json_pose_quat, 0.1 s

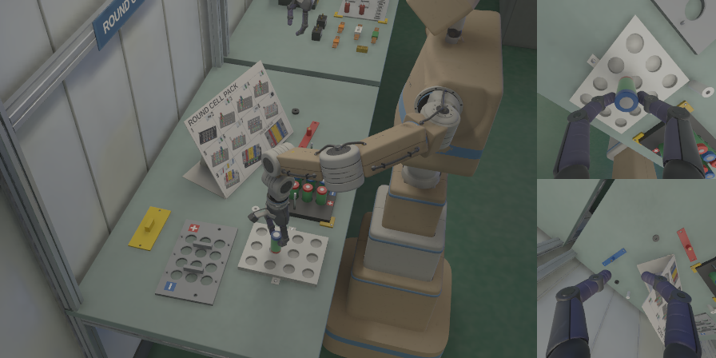R 533 -355 334, 24 -1 -97, -68 72 -17, 44, tips 0 -30 146, 0 30 147. L 392 421 104, 1 0 -100, 71 -70 1, 26, tips 0 22 146, 0 -21 146. Base. Camera 146 1421 1369, 18 -68 -71, -96 -26 0
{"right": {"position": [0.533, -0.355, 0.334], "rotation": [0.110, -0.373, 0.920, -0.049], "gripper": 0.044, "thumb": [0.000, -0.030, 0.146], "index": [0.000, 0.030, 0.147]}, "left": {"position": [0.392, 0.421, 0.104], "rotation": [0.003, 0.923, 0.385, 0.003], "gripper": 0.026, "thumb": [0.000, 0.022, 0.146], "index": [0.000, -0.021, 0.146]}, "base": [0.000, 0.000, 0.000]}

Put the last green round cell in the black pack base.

{"right": {"position": [0.533, -0.356, 0.333], "thumb": [0.000, -0.031, 0.146]}, "left": {"position": [0.379, 0.364, 0.118], "rotation": [0.002, 0.923, 0.385, -0.001], "gripper": 0.011, "thumb": [0.000, 0.007, 0.140], "index": [0.000, 0.002, 0.137]}}
